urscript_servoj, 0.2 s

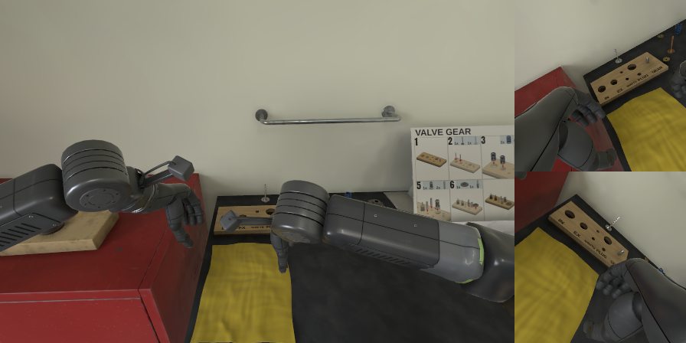R joints 96 17 -82 100 54 -88 71, 528 27 99, -1 -2 -100, 99 17 -1, 49, tips 15 15 124, 21 79 126, 4 79 126, -13 79 121, -27 82 110. L joints 98 60 -70 120 71 -79 70, 503 204 173, 3 -26 -96, -99 -10 0, 48, tips 15 -15 124, 21 -78 125, 4 -78 125, -13 -78 121, -28 -81 110. Torso joints 192. Base. Head 9 20. Camera 164 15 503, 87 14 -48, 15 -99 -2
servoj([1.6809, 0.2899, -1.4249, 1.7479, 0.9443, -1.5313, 1.2444]) # right
rq_move(126) # right
set_thumb([0.015, 0.015, 0.124]) # right
set_index([0.021, 0.079, 0.126]) # right
set_middle([0.004, 0.079, 0.126]) # right
set_ring([-0.013, 0.079, 0.121]) # right
set_little([-0.027, 0.082, 0.110]) # right
servoj([1.7040, 1.0550, -1.2242, 2.0872, 1.2355, -1.3747, 1.2204]) # left
rq_move(128) # left
set_thumb([0.015, -0.015, 0.124]) # left
set_index([0.021, -0.078, 0.125]) # left
set_middle([0.004, -0.078, 0.125]) # left
set_ring([-0.013, -0.078, 0.121]) # left
set_little([-0.028, -0.081, 0.110]) # left
set_torso([0.192])
set_base([0.000, 0.000, 0.0000])
set_head([0.1484, 0.3514])

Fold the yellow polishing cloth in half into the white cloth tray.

servoj([1.6185, 0.3034, -1.4647, 1.7661, 0.8667, -1.4966, 1.2780]) # right
rq_move(119) # right
set_thumb([0.015, 0.013, 0.124]) # right
set_middle([0.004, 0.080, 0.126]) # right
set_ring([-0.013, 0.080, 0.121]) # right
set_little([-0.027, 0.083, 0.110]) # right
set_middle([0.004, -0.077, 0.125]) # left
set_ring([-0.013, -0.079, 0.121]) # left
set_base([0.000, 0.000, 0.0006])
